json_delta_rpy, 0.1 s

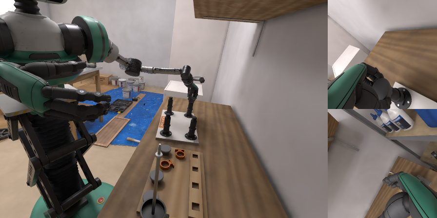R 458 -53 410, 17 99 -2, 91 -16 -39, 96, tips 15 -12 123, 21 106 124, 4 106 125, -13 107 122, -28 104 102. L 348 699 140, 0 0 -100, -6 -100 0, 32, tips 16 -24 124, 21 -72 125, 4 -71 125, -13 -66 122, -28 -69 110. Base. Camera 748 -215 503, -51 75 -42, 80 59 9

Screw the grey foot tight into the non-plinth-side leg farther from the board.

{"left": {"position": {"x": -0.3, "y": 0.0, "z": -1.1}, "rotation": {"roll": 0.1, "pitch": 0.2, "yaw": -11.2}, "grip": 0.18}}
